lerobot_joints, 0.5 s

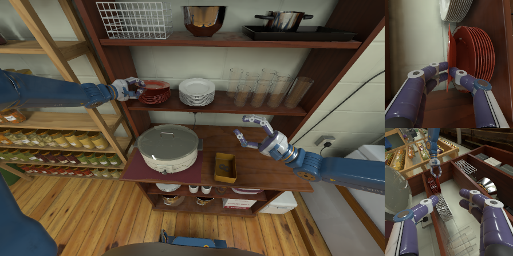R joints 155 59 129 77 -55 -147, 504 -152 394, 48 84 25, 17 -36 92, 40, tips 0 -29 145, 12 28 147, -12 28 147. L joints 148 29 90 92 -29 -132, 757 299 405, 87 -42 -27, -24 10 -96, 0, tips 0 9 145, 12 -7 145, -12 -7 145. Torso joints 789. Camera 162 5 705, 72 4 -69, 6 -100 0
{"right_j1.pos": 154.8, "right_j2.pos": 59.1, "right_j3.pos": 129.3, "right_j4.pos": 77.5, "right_j5.pos": -55.4, "right_j6.pos": -146.5, "right_grip.pos": 31, "right_thumb_x.pos": 0.0, "right_thumb_y.pos": -28.8, "right_thumb_z.pos": 145.2, "right_index_x.pos": 11.5, "right_index_y.pos": 27.7, "right_index_z.pos": 146.7, "right_middle_x.pos": -11.5, "right_middle_y.pos": 28.1, "right_middle_z.pos": 146.6, "left_j1.pos": 147.9, "left_j2.pos": 29.1, "left_j3.pos": 90.1, "left_j4.pos": 92.3, "left_j5.pos": -29.2, "left_j6.pos": -131.6, "left_grip.pos": 0, "left_thumb_x.pos": 0.0, "left_thumb_y.pos": 9.1, "left_thumb_z.pos": 144.7, "left_index_x.pos": 11.5, "left_index_y.pos": -7.2, "left_index_z.pos": 145.3, "left_middle_x.pos": -11.5, "left_middle_y.pos": -6.9, "left_middle_z.pos": 145.3, "t1.pos": 789.4}

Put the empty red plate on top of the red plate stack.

{"right_j1.pos": 154.9, "right_j2.pos": 59.2, "right_j3.pos": 129.4, "right_j4.pos": 77.5, "right_j5.pos": -55.4, "right_j6.pos": -146.5, "right_grip.pos": 31, "right_thumb_x.pos": 0.0, "right_thumb_y.pos": -28.6, "right_thumb_z.pos": 145.2, "right_index_x.pos": 11.5, "right_index_y.pos": 27.8, "right_index_z.pos": 145.9, "right_middle_x.pos": -11.5, "right_middle_y.pos": 28.8, "right_middle_z.pos": 146.8, "left_j1.pos": 148.1, "left_j2.pos": 24.8, "left_j3.pos": 83.7, "left_j4.pos": 47.9, "left_j5.pos": -25.2, "left_j6.pos": -85.0, "left_grip.pos": 0, "left_thumb_x.pos": 0.0, "left_thumb_y.pos": -6.2, "left_thumb_z.pos": 137.2, "left_index_x.pos": 11.5, "left_index_y.pos": 4.9, "left_index_z.pos": 139.7, "left_middle_x.pos": -11.5, "left_middle_y.pos": 4.1, "left_middle_z.pos": 140.8, "t1.pos": 789.4}
